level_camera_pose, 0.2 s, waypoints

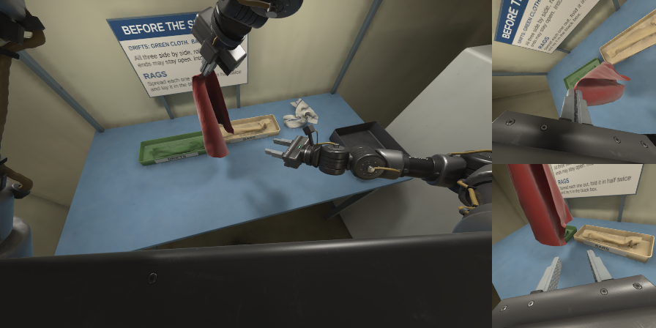R 98 475 381, -75 38 54, 58 0 81, 49. L -107 232 449, -52 76 38, 67 64 -38, 2. Base. Head -3 57. Camera 671, 0 84 54, 100 0 0
R525619345425538554558500581049 L473558362448576538567564462002 B500500500 E500500

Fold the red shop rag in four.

L473558362448576538567564462000
